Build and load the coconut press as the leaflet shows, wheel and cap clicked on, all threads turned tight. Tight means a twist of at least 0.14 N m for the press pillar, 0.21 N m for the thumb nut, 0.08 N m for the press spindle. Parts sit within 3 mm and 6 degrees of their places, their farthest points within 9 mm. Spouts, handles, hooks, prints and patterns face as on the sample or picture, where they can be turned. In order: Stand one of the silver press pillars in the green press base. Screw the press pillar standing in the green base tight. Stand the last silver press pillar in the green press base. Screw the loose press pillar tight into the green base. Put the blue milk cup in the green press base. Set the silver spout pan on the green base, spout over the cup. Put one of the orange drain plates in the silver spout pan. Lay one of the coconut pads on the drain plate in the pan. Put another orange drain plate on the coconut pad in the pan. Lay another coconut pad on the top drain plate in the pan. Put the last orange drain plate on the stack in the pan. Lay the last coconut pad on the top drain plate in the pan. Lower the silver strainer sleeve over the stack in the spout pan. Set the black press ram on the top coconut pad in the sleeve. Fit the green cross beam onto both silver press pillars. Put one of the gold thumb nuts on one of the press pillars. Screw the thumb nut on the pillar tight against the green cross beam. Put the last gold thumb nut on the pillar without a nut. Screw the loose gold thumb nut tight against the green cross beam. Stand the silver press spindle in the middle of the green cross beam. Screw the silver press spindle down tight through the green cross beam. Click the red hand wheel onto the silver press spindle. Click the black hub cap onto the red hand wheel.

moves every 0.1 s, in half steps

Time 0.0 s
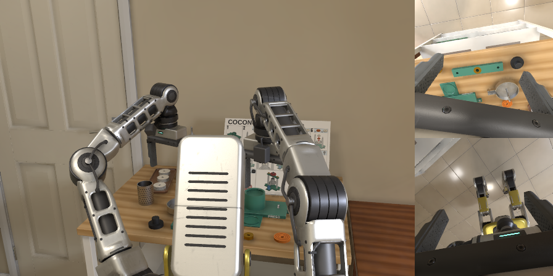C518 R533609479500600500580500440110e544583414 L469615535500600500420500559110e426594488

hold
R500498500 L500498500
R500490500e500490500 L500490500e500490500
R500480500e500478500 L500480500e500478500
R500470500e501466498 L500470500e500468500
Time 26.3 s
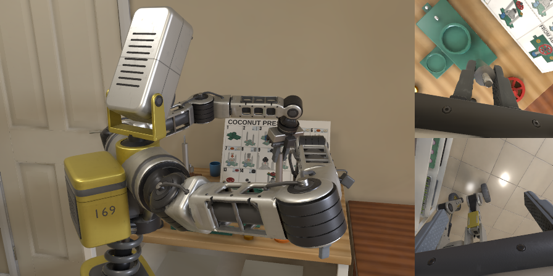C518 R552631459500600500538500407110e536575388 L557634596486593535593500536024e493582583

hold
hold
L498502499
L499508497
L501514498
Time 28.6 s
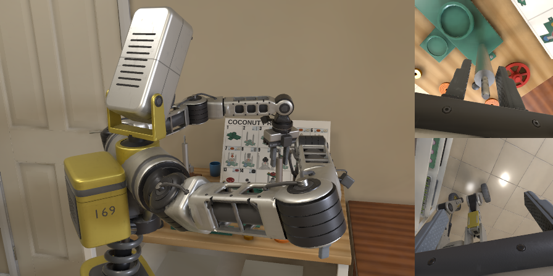C518 R552631459500600500538500407110e536575388 L557638595497600508593500536036e487585590

L501506498480500491500
L501504498487500494500
hold
hold
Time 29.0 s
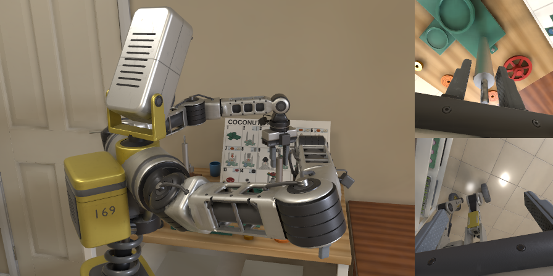C518 R552631459500600500538500407110e536575388 L558639595501600500593499536036e485587592

hold
hold
L500498500500492500500
L500498500500454500500
L500498500500414500500
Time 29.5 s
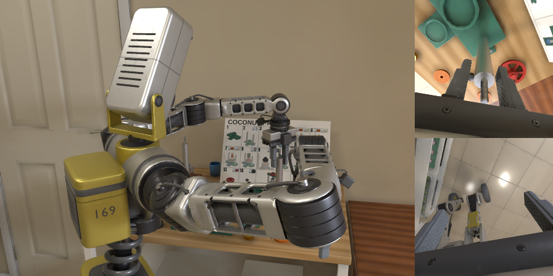C518 R552631459500600500538500407110e536575388 L558638595501600500582499557036e485587592

L500500500500394500500e498496499
L500502500500392500500
L500500500500392500500
L500500500498392499500
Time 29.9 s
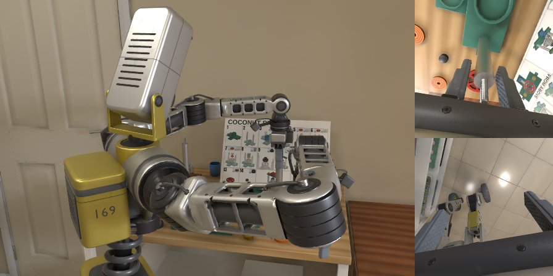C518 R552631459500600500538500407110e536575388 L558638595500600501515499599036e485587592

L500500500498392499500e500494500
L498500499499392502500
L500498500500392500500
L500500500500392500500
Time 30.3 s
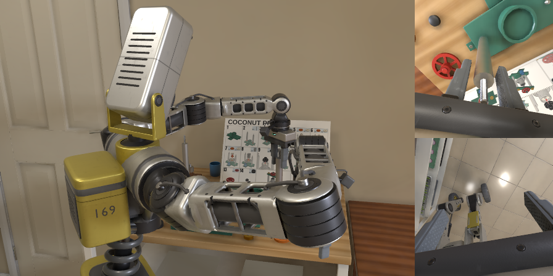C518 R552631459500600500538500407110e536575388 L558638595500600500438500579036e486586592

L500500500500392500500e501496498
L500500500500392500500
L500500500500392500500
L500500500498390499500e497494501
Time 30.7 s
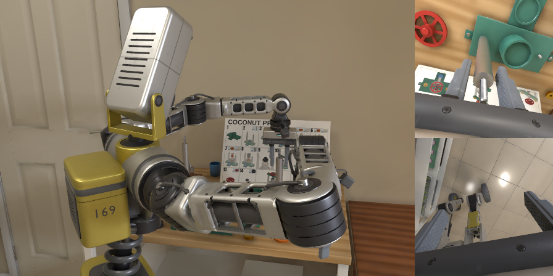C518 R552631459500600500538500407110e536575388 L557638595499600500400499509036e486586591

L500500500500390500500
L500498500500392500500
L500502500500392500500
L500502500500400500477e496492500
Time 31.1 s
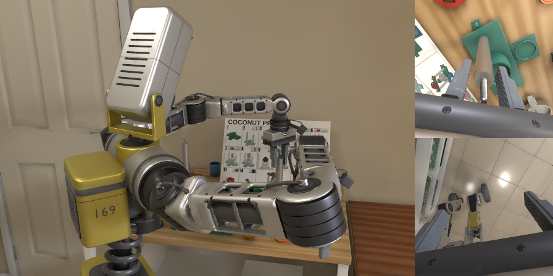C518 R552631459500600500538500407110e536575388 L558639595500600500425499434033e486585591

L500500500500436500500
L500498500500482500500
L498498499500540500500
L498498499500586500500
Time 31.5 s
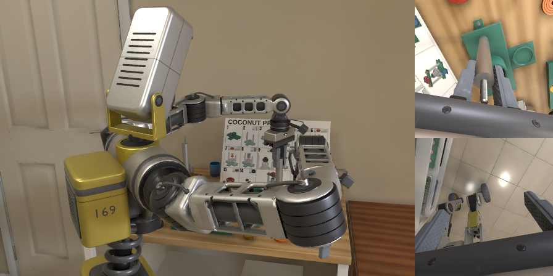C518 R552631459500600500538500407110e536575388 L558639595500600500422500437024e486584591

L500498500500606500500
L500498500500612500500
L498498499500612500500e500498500
L498498499500610500500
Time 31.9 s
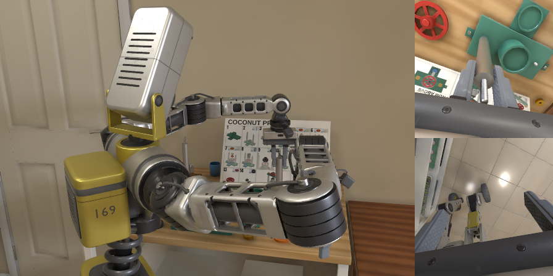C518 R552631459500600500538500407110e536575388 L558639595500600500401500515024e486585591

L500498500500610500500
L500498500500612500500
L500498500500612500500e498498499
L500498500500612500500
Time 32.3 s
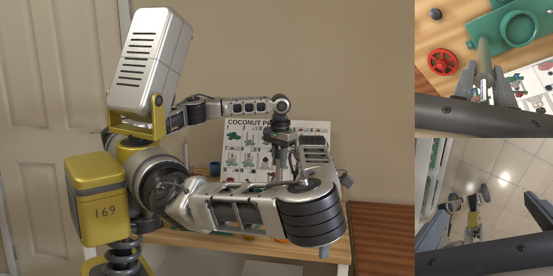C518 R552631459500600500538500407110e536575388 L558639595499600500445500584024e486586591

L500498500500612500500
L500498500500610500500
L500498500500610500500e496496500
L500498500500612500500
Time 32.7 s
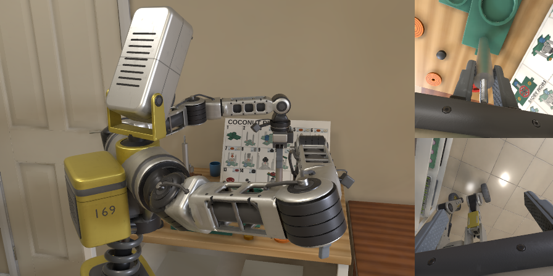C518 R552631459500600500538500407110e536575388 L558639595500600500525500597024e486586591

L500498500500612500500
L500496500500610500500
L500496500500610500500
L500496500501612498500e494496504
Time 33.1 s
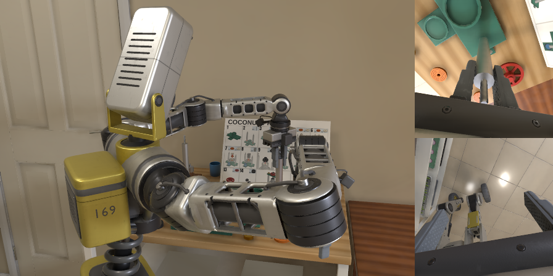C518 R552631459500600500538500407110e536575388 L558639595500600500589500546024e486587592

L498496499500612500500
L500496500500612500500
L500496500500612500500
L500496500500610500500e498494499
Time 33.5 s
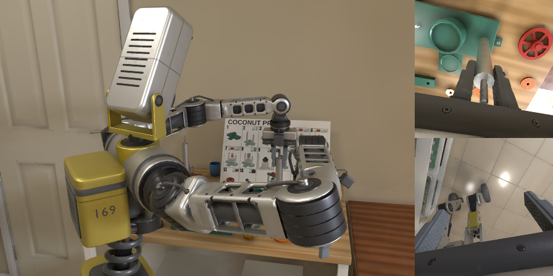C518 R552631459500600500538500407110e536575388 L558639595500600500594500465024e486588592

L498496499500610500500
L498496499500610500500
L498496499500612500500
L498496499500604500500
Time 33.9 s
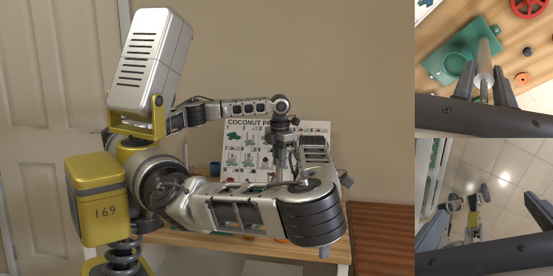C518 R552631459500600500538500407110e536575388 L558639595500600500537500407024e485588592

L500496500500564500500
L500496500500524500500
hold
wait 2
L498496499
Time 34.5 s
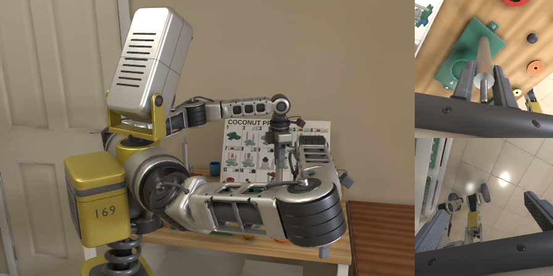C518 R552631459500600500538500407110e536575388 L558639595500600500518500402024e486588592

L498496499500498500510
hold
L500500500500472500500e498492499
L500504500500430500500
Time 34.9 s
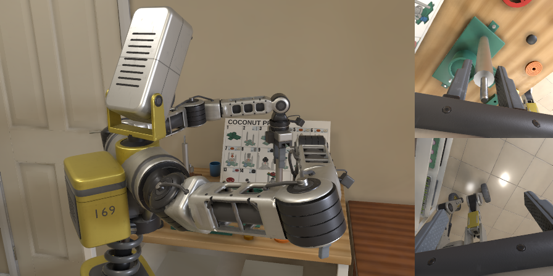C518 R552631459500600500538500407110e536575388 L558638595500600500527500404034e485587592

L500502500500400500500
L498502499500390500500
L500500500500388500500e498494499
L500500500500390500500
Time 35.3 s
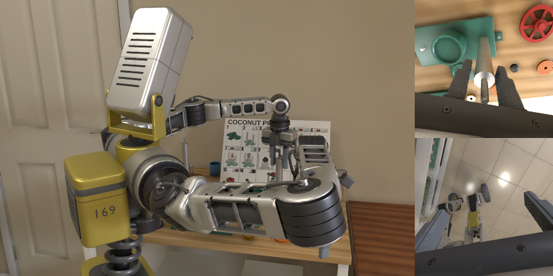C518 R552632459500600500538500407110e536575388 L558639595500600500587500451034e485587592

L500500500500390500500
L500502500500390500500
L500500500498388499500e500494500
L500500500498388499500
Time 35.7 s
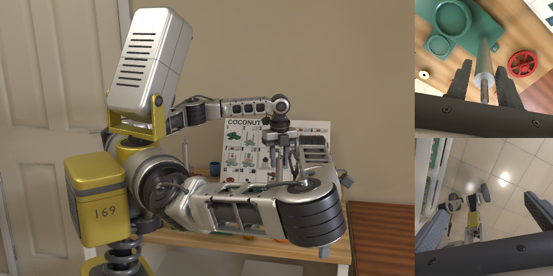C518 R552631459500600500538500407110e536575388 L558639595500600500595500532034e485587592

L500498500500390500500
L500500500500390500500
L500500500500390500500
L500500500500388500500e501494498
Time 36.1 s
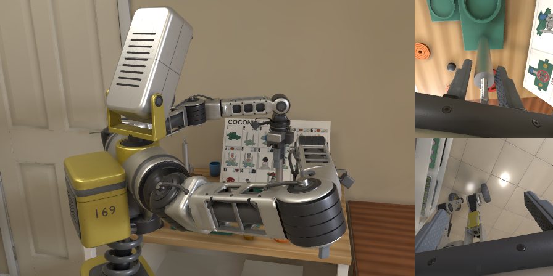C518 R552631459500600500538500407110e536575388 L558639595500600501540499592034e485587592

L500500500500388500500
L500500500500390500500
L500500500498390499500
L500500500498390499500e500494500
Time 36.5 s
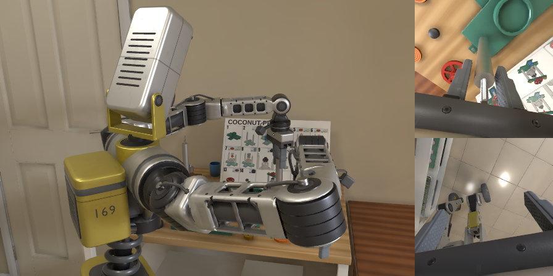C518 R552631459500600500538500407110e536575388 L558639595500600500459500591034e486587592

L500500500500388500500
L501500498500388500500
L500500500500390500500
L499500502500390500500e496494500
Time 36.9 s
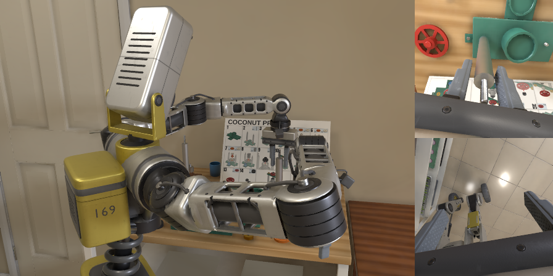C518 R552631459500600500538500407110e536575388 L558639595499600500405499531034e486586591

L500500500500388500500
L500498500500388500500
L500500500498390499500
L500502500498390499500e495494502
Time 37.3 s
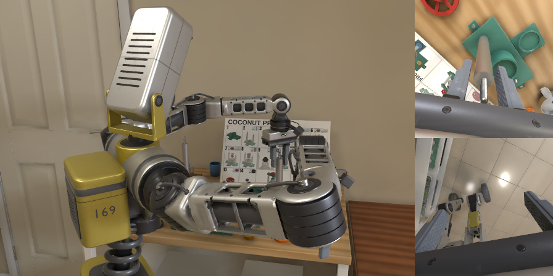C518 R552631459500600500538500407110e536575388 L558639595500600499414500450034e486586591

L500500500500414500479
L500498500502456501500
L501500498500512500500
L500500500500568500500
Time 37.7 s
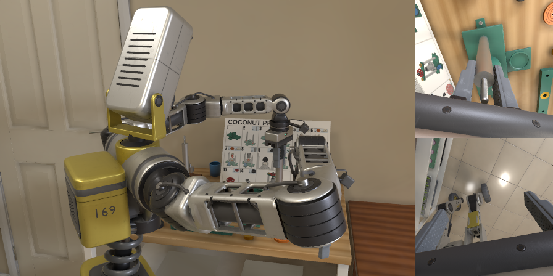C518 R552631459500600500538500407110e536575388 L558639595500600499435499424024e486585591

L501500498500602500500
L500500500500610500500e498498499
L500500500500610500500
L499500497500612500500
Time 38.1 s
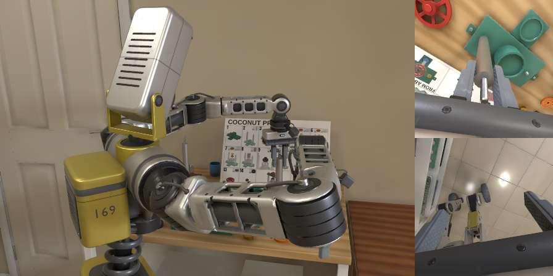C518 R552631459500600500538500407110e536575388 L558639595499600499400499493024e486585591

L499500497500612500500
L499500497500612500500
L498500499500612500500e497498501
L498500499500610500500
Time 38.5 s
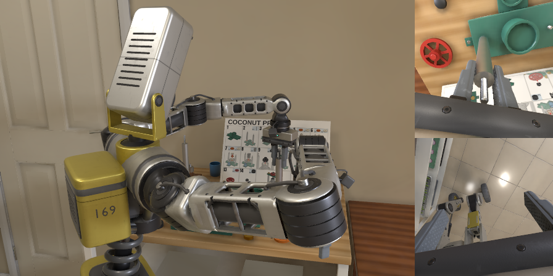C518 R552631459500600500538500407110e536575388 L558639595499600500428500570024e486586591

L498500499500610500500
L498500499500612500500
L498498499500612500500e495498502
L498498499500612500500
